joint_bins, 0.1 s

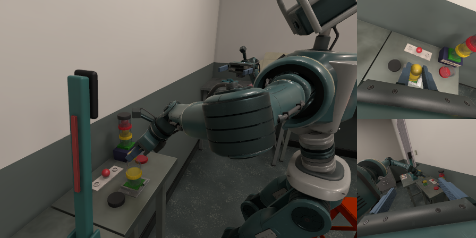R joints 24 20 7 130 -74 85 -25, 346 -98 1163, 5 100 -7, 100 -5 -1, 110. L joints 26 96 -46 131 -144 59 83, 415 432 946, 61 27 -74, 41 -91 0, 28. Torso joints 402. Base. Camera -34 788 1301, 56 -74 -38, -79 -62 4

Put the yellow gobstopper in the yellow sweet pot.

128 128 128 128 128 128 128 255 127 127 127 128 126 128 129 53 128 128 128 128
